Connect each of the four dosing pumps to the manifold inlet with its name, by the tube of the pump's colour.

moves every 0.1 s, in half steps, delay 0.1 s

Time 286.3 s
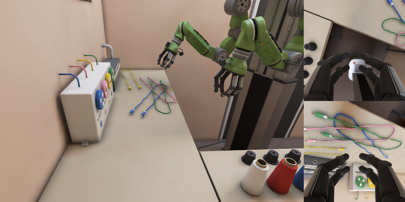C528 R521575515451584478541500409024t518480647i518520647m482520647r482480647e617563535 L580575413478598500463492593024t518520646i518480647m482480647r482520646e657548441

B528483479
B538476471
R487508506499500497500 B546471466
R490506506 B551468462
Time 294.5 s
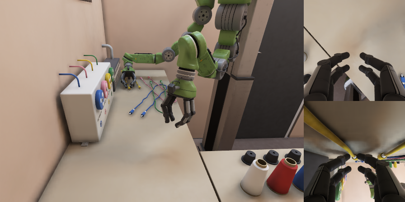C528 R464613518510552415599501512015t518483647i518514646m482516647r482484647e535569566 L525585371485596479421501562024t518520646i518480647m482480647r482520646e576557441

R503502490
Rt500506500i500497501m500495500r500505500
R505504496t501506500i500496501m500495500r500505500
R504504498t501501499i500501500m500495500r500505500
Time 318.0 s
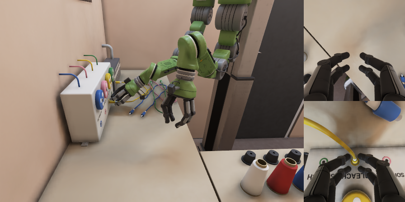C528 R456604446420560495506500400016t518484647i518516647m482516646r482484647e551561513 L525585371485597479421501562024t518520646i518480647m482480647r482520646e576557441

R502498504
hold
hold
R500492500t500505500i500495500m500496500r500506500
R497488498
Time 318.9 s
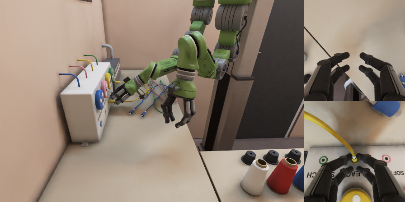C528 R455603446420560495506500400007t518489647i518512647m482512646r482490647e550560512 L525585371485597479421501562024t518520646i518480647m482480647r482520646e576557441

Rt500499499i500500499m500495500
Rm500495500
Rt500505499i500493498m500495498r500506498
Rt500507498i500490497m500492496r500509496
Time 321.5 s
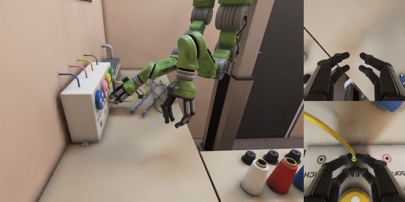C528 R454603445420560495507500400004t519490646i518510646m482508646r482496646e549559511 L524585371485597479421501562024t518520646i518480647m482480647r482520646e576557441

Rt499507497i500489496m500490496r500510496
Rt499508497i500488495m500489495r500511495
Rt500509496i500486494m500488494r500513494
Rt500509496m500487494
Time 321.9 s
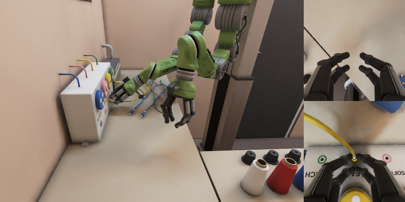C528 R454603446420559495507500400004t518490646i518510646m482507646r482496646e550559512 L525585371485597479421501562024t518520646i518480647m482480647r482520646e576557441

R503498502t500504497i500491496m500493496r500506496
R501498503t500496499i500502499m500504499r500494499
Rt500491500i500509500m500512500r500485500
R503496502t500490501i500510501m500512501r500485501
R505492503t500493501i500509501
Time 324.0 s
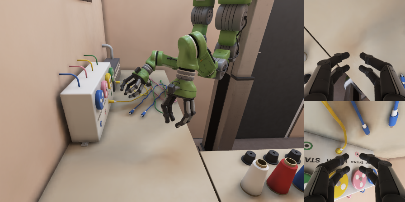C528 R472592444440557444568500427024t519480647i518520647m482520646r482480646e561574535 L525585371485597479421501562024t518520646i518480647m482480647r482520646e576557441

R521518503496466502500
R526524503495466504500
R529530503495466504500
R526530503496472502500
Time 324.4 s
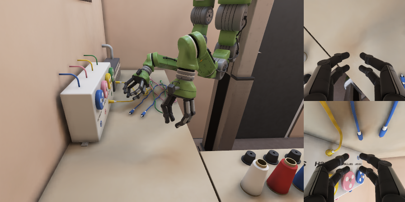C528 R477596444455554429584500446024t519480647i518520647m482520646r482480646e562576540 L525585371485597479421501562024t518520646i518480647m482480647r482520646e576557441

R520526502495480501500
R512516503497490501500
hold
hold
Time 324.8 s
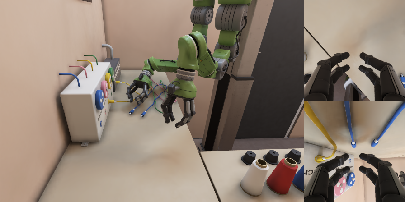C528 R481602444465552422591500460024t519480647i518520647m482520646r482480646e562578542 L525585371485597479421501562024t518520646i518480647m482480647r482520646e576557441

hold
R498514496500496500500t500502500i500499500m500499500r500501500
R491530492500492500500t500506498i500491497m500492497r500508497
R491538492500492500500t500502500i500498500m500499500r500502500
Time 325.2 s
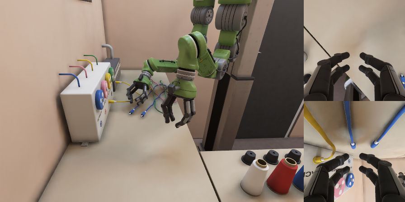C528 R481604443467552421592500462023t519481647i518520647m482519646r482480646e562578542 L525585371485597479421501562024t518520646i518480647m482480647r482520646e576557441

R495538497t500504499i500493498m500494499r500506498
R500534500502498501500t500511496i500484494m500485494r500516494
R502524501t500501500i500498500m500499500r500501500
R503512502t500508497i500490496m500490496r500510496
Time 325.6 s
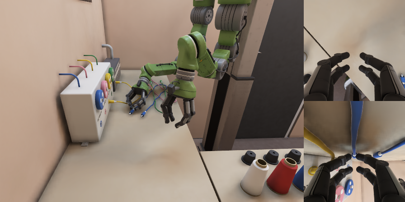C528 R480611442470552420594500465009t518486645i518512644m482512644r482488644e559578541 L525585371485597479421501562024t518520646i518480647m482480647r482520646e576557441

Rt500494503i500510504m500509504r500491504
Rt500494503i500510504
Rt500493503i500512504
hold
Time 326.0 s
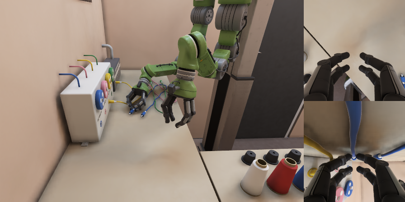C528 R480613442470552420594501465013t518485646i518514646m482514646r482486646e559578541 L525585371485597479421501562024t518520646i518480647m482480647r482520646e576557441

Rt500496501i500507502
hold
Rt500504500i500499501m500497500r500503500
R498500499t500507499i500496500m500496500r500504500
R498500496i500495500m500496500r500504500
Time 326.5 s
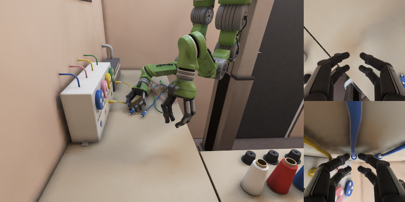C528 R480613442469552420594501465017t518483647i518516647m482515646r482485646e559578541 L525585371485597479421501562024t518520646i518480647m482480647r482520646e576557441

Rt500506499i500494499m500496500r500504500
R500502500t500505500i500495500m500496500r500504500
Ri500495500m500496500r500504500
Rt500499500i500499500m500496500r500505500
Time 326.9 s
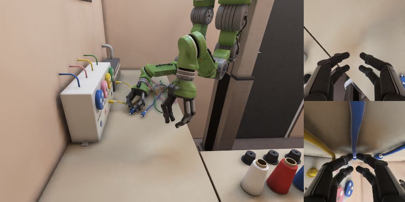C528 R479613441470552420594501465006t518490647i518513647m482511646r482489646e558578540 L525585371485597479421501562024t518520646i518480647m482480647r482520646e576557440

Ri500500499m500495500r500505500
Ri500500499r500505500
R502502501m500495500r500505500
R502498501m500494500r500506500
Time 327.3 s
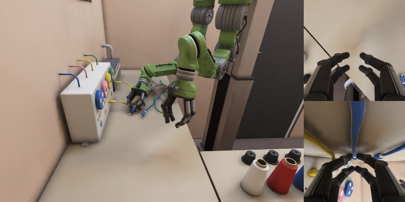C528 R479613441470552420594500465007t518489647i518513646m482507647r482493647e558578540 L525585371485597479421501562024t518520646i518480647m482480647r482520646e576557440

R501490503m500493499r500506499
R501478503t500506498i500493497m500490495r500510495
R502458501t500514494i500481492m500479488r500521488
R501442505500502500500t500518491i500475487m500472482r500529482
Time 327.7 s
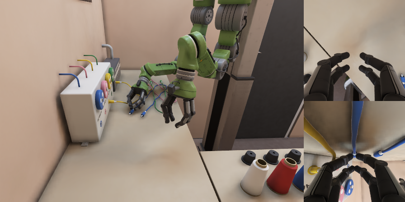C528 R479611441470552420593500465005t518490646i518512646m482506648r482494648e558577540 L525585371485597479421501562024t518520646i518480647m482480647r482520646e576557441

R499426522500506500500t500516491i500477487m500470480r500531480e505500507
R496426546501512498500t500517490i500476485m500467478r500533477e513504517
R493448572501520498500t500517490i500476485r500534477e526510531
R489472591500526500500r500532478e537514540
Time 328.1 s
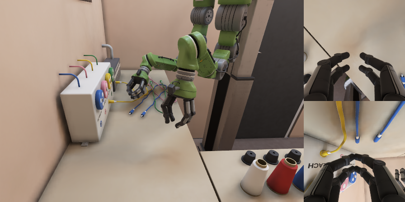C528 R478595448465553423591500458000t518495644i518505643m482505647r482495647e560577542 L525585371485597479421501562024t518520646i518480647m482480647r482520646e576557440

R488490601501530498500t500516490i500477486m500469479r500530479e542516543
R487498603503530499500t500509495i500486493m500478487r500521487e541514540
R488500601503530499500t500502498i500496498m500488493r500511493
R488502601501532498500t500496501i500504502m500497498r500503498
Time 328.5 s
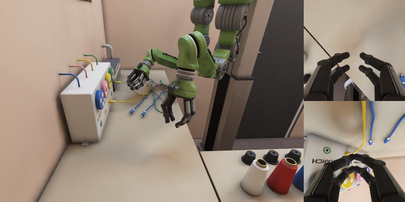C528 R475594469449554433580500440000t518495644i518505644m482505647r482495647e568580551 L525585371485597479421501562024t518520646i518480647m482480647r482520646e576557441

R488500601501532498500
R488500601503532499500i500503501m500497498r500504498
R487500603503530499500t500495502i500506502m500503500r500497500
R487500603501530498500t500500502i500500502m500501500r500499500
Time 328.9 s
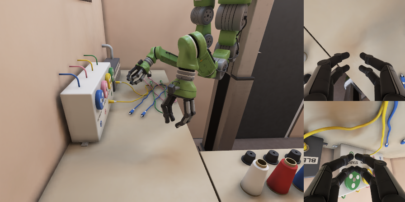C528 R472594491436556447564500423001t518491645i518509645m482506646r482494647e577582557 L525585371485597479421501562024t518520646i518480647m482480647r482520646e576557440

R488502601501532498500t500501501m500501500r500499500
R488502601503532499500t500504500i500497500m500499500r500501500
R488500601503532499500t500505500i500495500
R486500600501532498500t500506497i500490496m500492496r500509496
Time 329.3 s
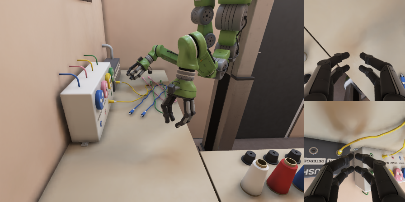C528 R468594513427557463546500411001t518492647i518509647m482508647r482492647e583582561 L525585371485597479421501562024t518520646i518480647m482480647r482520646e576557440

R483502601500532500500t500514492i500478488m500479488r500521488
R480510595501532498500t500520488i500470481m500471481r500529481
R472524576501534498500t500512494i500481490m500481490r500519490
R465534552502532501500t500505498i500492496m500492496r500508496
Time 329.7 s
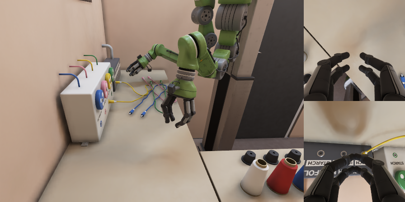C528 R464595534421558480524500403000t518495645i518505645m482505645r482495645e586582562 L525585371485597479421501562024t518520646i518480647m482480647r482520646e576557440

R464536526502526501500t500500499i500498499m500498499r500502499
R473532507500518500500t500500499i500499499m500499499r500501499
R487518499500510500500t500500499m500498499
hold
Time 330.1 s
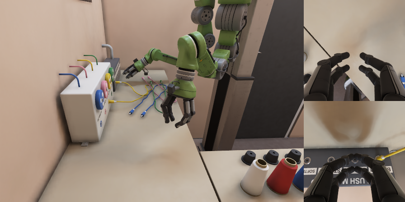C528 R457603539419558494507500400000t518493645i518506646m482507645r482494645e582583561 L525585371485597479421501562024t518520646i518480647m482480647r482520646e576557440

hold
Rr500503499
R505492503m500498499r500502499
R512474503500500496500t500495500i500504500m500504500r500496500
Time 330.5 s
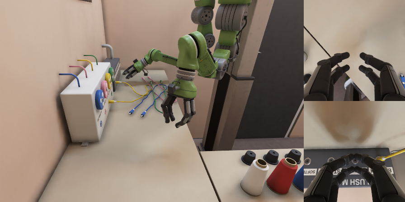C528 R457603539419558495507500400000t518493645i518506646m482507645r482493645e581583561 L525585371485597479421501562024t518520646i518480647m482480647r482520646e576557440

R524452502502500489500t500487501i500513501m500514501r500486501
R539434504502500485500t500483501i500518501m500518501r500482501
R553426505500500479500
R564432505501500475500t500494500i500508500
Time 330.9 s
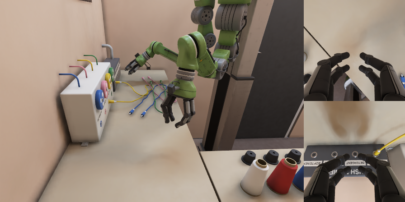C528 R462594539423563495506500400018t518482646i518516646m482517646r482483646e581581561 L525585371485597479421501562024t518520646i518480647m482480647r482520646e576557440

R569444505502500473500t500499500m500503500r500497500e486480496
R561460506502500476500e484486495
R545474505502500480500m500499500r500501500e489488496
R523488504t500501500e492490498
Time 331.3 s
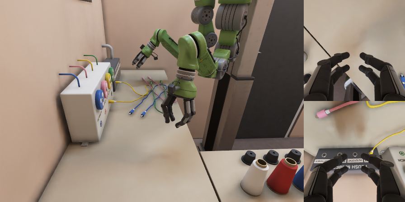C528 R476582540435576496506500400032t518476646i518524646m482525646r482475646e579577560 L525585371485597479421501562024t518520646i518480647m482480647r482520646e576557440

Ri500499500e497496498
R503500502
Rm500499500r500501500
R503500495500498500500t500503500i500497500m500497500r500503500
R503506474499494502500t500503499i500495499m500496499r500505499
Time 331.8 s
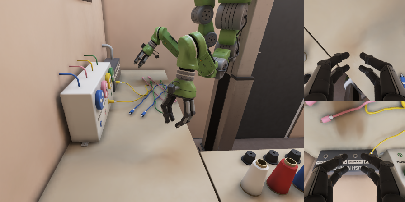C528 R479581541438579496506500400030t518477646i518523646m482524646r482476646e578576560 L525585371485597479421501562024t518520646i518480647m482480647r482520646e576557441

R504512449499490506500t500500501i500500501m500500501r500500501
R504516426498484508500t500501500i500499500m500499500r500502500
R503518411498478511500t500509497i500487496m500487496r500513496
R503518407498472511500t500502500i500499500m500498500r500502500
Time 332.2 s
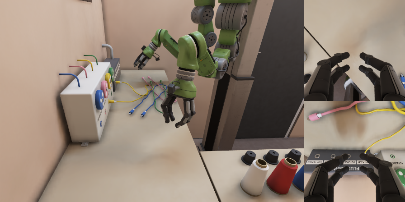C528 R479583533437577493512500401026t518478646i518521646m482522646r482479646e579577559 L525585371485597479421501562024t518520646i518480647m482480647r482520646e576557441

R505516408497470510500t500507498i500489497m500490497r500510497
R505514411495468509500t500496502i500506502m500505502r500494502
R504512417495464509500
R503510423495464509500
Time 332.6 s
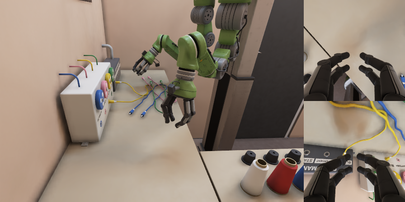C528 R479587509434572477534501406012t518485645i518513645m482514644r482487645e579579558 L525585371485597479421501562024t518520646i518480647m482480647r482520646e576557441

R503510428493464508500
R503508430493464508500
R502508432493464508500
R503510430494464506500
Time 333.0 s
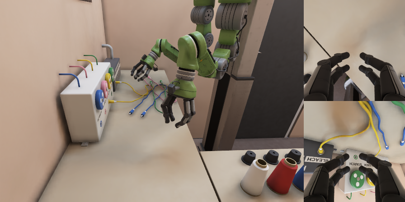C528 R480589492439567457557500418023t518480647i518520646m482519646r482480646e577580557 L525585371485597479421501562024t518520646i518480647m482480647r482520646e576557441

R503510428494464506500
R501514422492464507500
R502518416492466507500
R503524411490468506500
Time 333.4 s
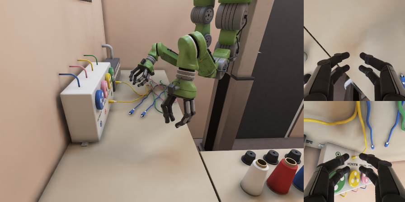C528 R480591478448563442575500433023t518480647i518520646m482519646r482480646e572580553 L525585371485597479421501562024t518520646i518480647m482480647r482520646e576557441

R501528410490468506500
R500530412490472506500
R500528419490478506500
R503524435491482504500
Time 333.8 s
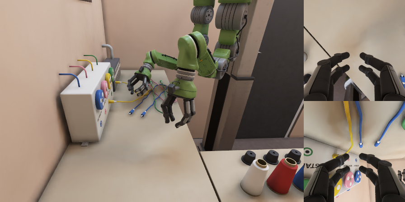C528 R480598455462556426589500455023t518480647i518520646m482519646r482480646e565579547 L525585371485597479421501562024t518520646i518480647m482480647r482520646e576557441

R503516455494488503500
R501508478497494501500
hold
hold
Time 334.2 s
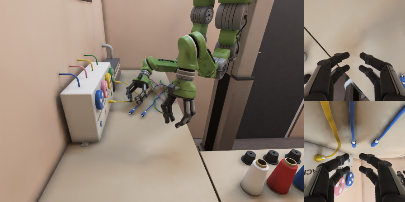C528 R481602444468552421593500463023t518480647i518520646m482519646r482480646e561578542 L525585371485597479421501562024t518520646i518480647m482480647r482520646e576557441

R498514499500498500500t500501500i500499500r500501500
R495530493t500502499i500498499m500498499r500503499
R495538493t500509497i500487496m500488496r500513496
R498538496500498500500t500501500i500499500m500499500r500501500
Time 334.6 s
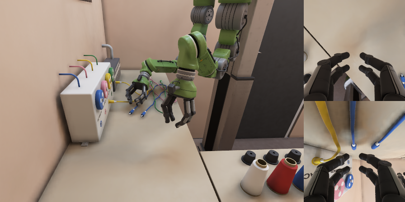C528 R480604443469552420593500464023t518481647i518519646m482519646r482481646e559578541 L525585371485597479421501562024t518520646i518480647m482480647r482520646e576557441

R500532500t500507498i500490497m500490497r500510497
R502524504t500498501i500504502m500503502r500496502
R502512504t500505498i500493498m500493498r500507498
Rt500497502i500505503m500505503r500495503
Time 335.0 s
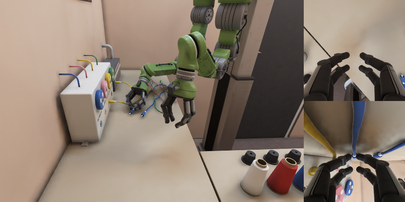C528 R480612442470552420594500465008t518487645i518511644m482511644r482489644e559578541 L525585371485597479421501562024t518520646i518480647m482480647r482520646e576557441

Rt500497502i500504502m500504502r500496502
R502500501t500495503
hold
Rt500502500i500498500m500497500r500503500
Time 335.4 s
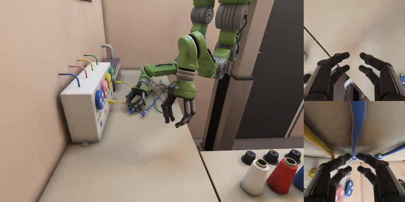C528 R480613442470552420594500465015t518484647i518515646m482516647r482485647e559578541 L525585371485597479421501562024t518520646i518480647m482480647r482520646e576557441

R501500498t500506500i500496500m500495500r500505500
R500500496r500506500
R499500497t500506500i500495500m500495500r500506500
R500500500t500506500i500496500m500495500r500506500
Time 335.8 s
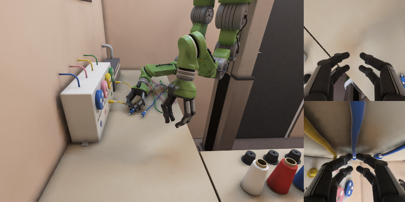C528 R479613442470552420594500465008t518488647i518512646m482512647r482488647e558578540 L525585371485597479421501562024t518520646i518480647m482480647r482520646e576557441

R500502500t500501499i500501500m500495500r500506500
Rm500495500r500506500
R502502501m500494500r500506500
Rm500494499r500506499
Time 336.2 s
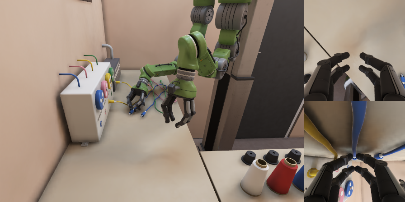C528 R479613441470552420594500465006t518490647i518512646m482508647r482494648e558578540 L525585371485597479421501562024t518520646i518480647m482480647r482520646e576557441

Rm500493499
R503500502t500509497i500489496m500486493r500515492
Rt500517492i500477489m500474485r500527484
Rt500523488i500469482m500466477r500535476
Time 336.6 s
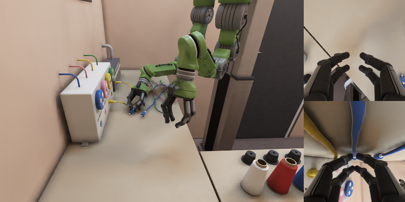C528 R479613441470552420594500465004t518491646i518511646m482506648r482495648e558578540 L525585371485597479421501562024t518520646i518480647m482480647r482520646e576557441

Ri500469482
hold
R501498503t500520489i500471483m500468479r500533478
R501496503t500521488i500469482m500467478r500534477
R501492503t500518490i500472485m500470481r500531480
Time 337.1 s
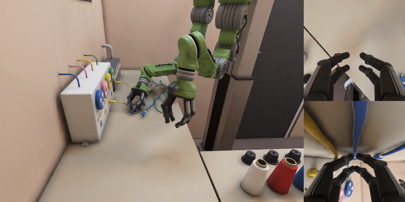C528 R479613441470552420594500465002t518492646i518511646m482505647r482496647e558578540 L525585371485597479421501562024t518520646i518480647m482480647r482520646e576557441

R502486501t500512495i500481492m500479489r500522488
R502478501t500509496i500485494m500483491r500518491
R502468501
R502462501500500500500
